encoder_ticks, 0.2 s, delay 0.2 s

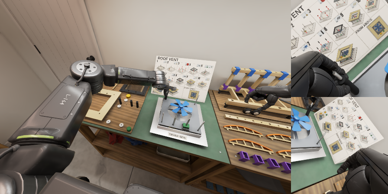R joints 105 73 -95 92 106 -64 -18, 541 -363 226, -1 1 -100, 82 58 0, 24, tips 13 14 105, 13 65 106, 5 37 62, -8 33 56, -18 32 50. L joints 99 21 -111 83 63 -48 73, 642 19 118, 6 -12 -99, -99 13 -7, 4, tips 15 -29 104, 22 -50 107, 5 -41 102, -8 -36 47, -18 -35 42. Torso joints 726. Base. Camera 135 20 542, 71 19 -68, 26 -97 0
3247,2875,965,3091,3251,1321,1848,24,13,14,105,13,65,106,5,37,62,-8,33,56,-18,32,50,3173,2283,789,2989,2760,1499,2878,4,15,-29,104,22,-50,107,5,-41,102,-8,-36,47,-18,-35,42,726,0,0,2048

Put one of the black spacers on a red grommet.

3247,2875,965,3091,3251,1321,1848,24,13,13,105,13,64,106,5,37,62,-9,34,55,-18,33,50,3170,2283,788,2988,2755,1502,2881,0,19,-42,100,18,-36,101,5,-41,102,-8,-36,47,-18,-34,43,726,0,0,2048
